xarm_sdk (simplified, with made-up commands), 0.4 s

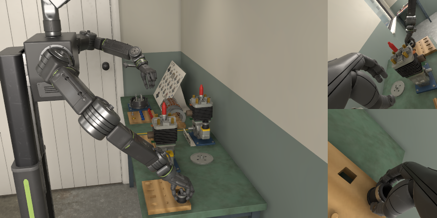R 489 -336 36, 0 0 -100, 100 1 0, 26, tips 13 20 104, 20 58 105, 6 60 105, -9 34 53, -18 33 48. L 450 230 312, 12 -29 -95, -36 88 -31, 32, tips 13 -17 104, 20 -62 105, 5 -61 105, -9 -34 56, -18 -33 50. Base. Camera 248 -1393 776, 16 93 -34, 98 -17 -2
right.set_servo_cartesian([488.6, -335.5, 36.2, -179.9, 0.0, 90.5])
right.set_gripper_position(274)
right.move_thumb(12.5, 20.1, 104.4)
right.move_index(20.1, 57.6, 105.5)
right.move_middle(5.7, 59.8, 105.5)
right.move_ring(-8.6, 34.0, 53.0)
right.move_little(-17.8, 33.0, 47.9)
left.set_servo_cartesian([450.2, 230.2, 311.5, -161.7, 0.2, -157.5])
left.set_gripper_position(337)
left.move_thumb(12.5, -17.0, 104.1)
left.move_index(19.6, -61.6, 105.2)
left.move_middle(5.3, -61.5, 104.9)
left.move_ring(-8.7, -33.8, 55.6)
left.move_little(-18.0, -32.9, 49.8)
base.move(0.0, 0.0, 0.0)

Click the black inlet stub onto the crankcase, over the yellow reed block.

right.set_servo_cartesian([488.6, -335.9, 52.2, -179.8, 0.0, 90.5])
right.set_gripper_position(116)
right.move_thumb(13.2, 29.6, 102.2)
right.move_index(19.3, 51.0, 103.7)
right.move_middle(4.6, 51.0, 102.7)
right.move_ring(-8.5, 33.9, 50.2)
right.move_little(-17.4, 32.9, 45.0)
left.set_gripper_position(343)
left.move_thumb(12.4, -16.8, 104.0)
left.move_index(19.6, -61.8, 105.2)
left.move_middle(5.3, -60.8, 104.8)
left.move_ring(-8.3, -33.9, 55.2)
left.move_little(-17.7, -33.0, 49.9)
